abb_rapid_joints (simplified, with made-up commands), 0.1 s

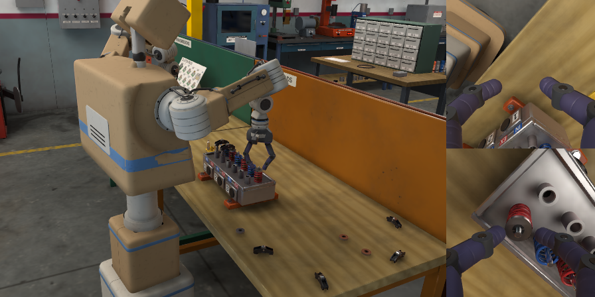R joints 104 -5 -115 72 -69 20 42, 427 -62 148, 2 -1 -100, -59 81 -2, 28, tips 0 -23 146, 0 22 146. L joints 129 58 -125 134 -76 14 17, 285 352 201, 0 0 -100, 81 59 0, 37, tips 0 27 146, 0 -26 146. Torso joints 596. Base. Camera -455 -1112 750, 53 77 -37, 83 -56 3
T_ROB_R: MoveAbsJ [104.3,-5.5,-115.2,71.7,-68.9,20.0,41.9], v10, fine, tool0;
T_ROB_R: g_MoveTo 28.3;
T_ROB_R: Set_thumb [0.0,-23.1,145.9];
T_ROB_R: Set_index [0.0,21.8,146.2];
T_ROB_L: MoveAbsJ [129.4,58.1,-124.6,133.8,-76.2,13.8,17.5], v10, fine, tool0;
T_ROB_L: g_MoveTo 36.8;
T_ROB_L: Set_thumb [0.0,27.1,145.8];
T_ROB_L: Set_index [0.0,-26.4,146.4];
Set_torso [595.6];
Set_base [0.0,0.0,0.0];

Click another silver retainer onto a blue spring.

T_ROB_R: MoveAbsJ [104.4,-5.3,-115.1,72.2,-69.0,19.9,42.1], v20, fine, tool0;
T_ROB_R: Set_thumb [0.0,-22.1,145.9];
T_ROB_R: Set_index [0.0,22.1,146.6];
T_ROB_L: g_MoveTo 36.9;
T_ROB_L: Set_thumb [0.0,26.6,145.8];
T_ROB_L: Set_index [0.0,-26.0,146.4];
